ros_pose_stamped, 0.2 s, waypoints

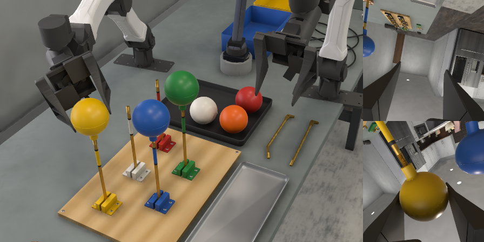R 681 -95 259, 69 72 -3, -69 68 25, 74. L 501 231 267, 91 -13 -40, 14 99 -1, 75. Camera 1339 393 842, -73 -32 -60, -37 93 -4
right_pose: {position: {x: 0.6809, y: -0.0952, z: 0.2591}, orientation: {x: -0.194, y: 0.692, z: 0.351, w: 0.600}}
right_gripper: {position: 0.0735}
left_pose: {position: {x: 0.5012, y: 0.2315, z: 0.2674}, orientation: {x: 0.055, y: 0.835, z: -0.044, w: 0.546}}
left_gripper: {position: 0.0750}

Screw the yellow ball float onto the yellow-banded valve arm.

right_pose: {position: {x: 0.6810, y: -0.0951, z: 0.2590}, orientation: {x: -0.158, y: 0.700, z: 0.320, w: 0.618}}
right_gripper: {position: 0.0687}
left_pose: {position: {x: 0.5012, y: 0.2315, z: 0.2674}, orientation: {x: 0.055, y: 0.835, z: -0.044, w: 0.545}}
left_gripper: {position: 0.0747}
